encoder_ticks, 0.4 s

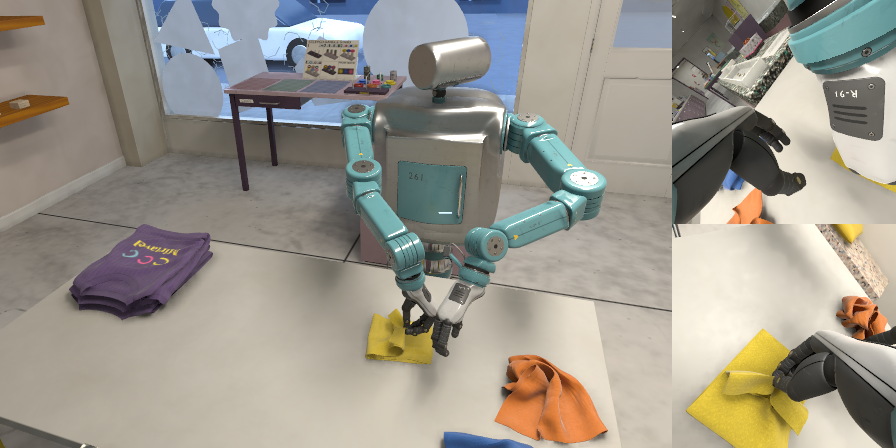R joints 87 -13 -93 26 95 -73 -59, 563 23 842, 5 -42 -90, -12 90 -43, 0, tips 17 47 122, 22 56 126, 5 52 124. L joints 89 30 -92 78 62 -50 38, 641 126 893, 0 0 -100, -94 35 0, 46, tips 15 -16 124, 21 -77 126, 4 -77 126. Torso joints 279. Base. Camera 1457 180 1618, -82 -30 -48, -32 95 -4
3034,1896,990,2348,3133,1213,1375,0,17,47,122,22,56,126,5,52,124,3065,2387,999,2936,2748,1477,2481,46,15,-16,124,21,-77,126,4,-77,126,279,0,0,2048

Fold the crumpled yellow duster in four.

3017,1831,997,2232,3132,1218,1320,0,19,72,108,19,32,115,4,43,120,3065,2387,999,2937,2748,1477,2481,46,15,-16,124,21,-77,126,4,-77,126,278,0,0,2048
